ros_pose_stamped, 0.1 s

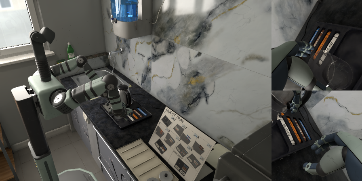R 505 -229 951, 23 8 -97, 91 34 25, 32, tips 13 17 105, 20 62 106, 5 61 105, -8 34 55. L 520 -60 919, 1 0 -100, -95 32 -1, 81, tips 13 19 98, 18 -98 99, 3 -98 100, -11 -98 97. Base. Camera -200 -1294 1928, 51 70 -50, 80 -60 -3
right_pose: {position: {x: 0.5048, y: -0.2288, z: 0.9506}, orientation: {x: 0.567, y: 0.814, z: 0.100, w: 0.073}}
right_gripper: {position: 0.0319}
right_thumb: {thumb_x: 0.0127, thumb_y: 0.0172, thumb_z: 0.1049}
right_index: {index_x: 0.0202, index_y: 0.0619, index_z: 0.1056}
right_middle: {middle_x: 0.0052, middle_y: 0.0615, middle_z: 0.1055}
right_ring: {ring_x: -0.0085, ring_y: 0.0338, ring_z: 0.0554}
left_pose: {position: {x: 0.5204, y: -0.0597, z: 0.9191}, orientation: {x: -0.583, y: 0.812, z: -0.002, w: 0.004}}
left_gripper: {position: 0.0806}
left_thumb: {thumb_x: 0.0128, thumb_y: 0.0191, thumb_z: 0.0984}
left_index: {index_x: 0.0179, index_y: -0.0978, index_z: 0.0992}
left_middle: {middle_x: 0.0029, middle_y: -0.0981, middle_z: 0.0999}
left_ring: {ring_x: -0.0111, ring_y: -0.0980, ring_z: 0.0968}
base: {forward: 0.0000, left: 0.0000, turn_left: 0.000}

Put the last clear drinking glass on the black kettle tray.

right_pose: {position: {x: 0.5047, y: -0.2290, z: 0.9506}, orientation: {x: 0.567, y: 0.814, z: 0.100, w: 0.073}}
right_gripper: {position: 0.0321}
right_thumb: {thumb_x: 0.0128, thumb_y: 0.0172, thumb_z: 0.1049}
right_index: {index_x: 0.0200, index_y: 0.0622, index_z: 0.1056}
right_middle: {middle_x: 0.0052, middle_y: 0.0612, middle_z: 0.1057}
right_ring: {ring_x: -0.0086, ring_y: 0.0339, ring_z: 0.0559}
left_pose: {position: {x: 0.5195, y: -0.0547, z: 0.9483}, orientation: {x: -0.587, y: 0.810, z: -0.001, w: 0.004}}
left_thumb: {thumb_x: 0.0118, thumb_y: 0.0191, thumb_z: 0.0984}
left_index: {index_x: 0.0178, index_y: -0.0981, index_z: 0.0991}
left_middle: {middle_x: 0.0029, middle_y: -0.0982, middle_z: 0.0998}
left_ring: {ring_x: -0.0110, ring_y: -0.0982, ring_z: 0.0967}
base: {forward: 0.0000, left: -0.0001, turn_left: 0.000}
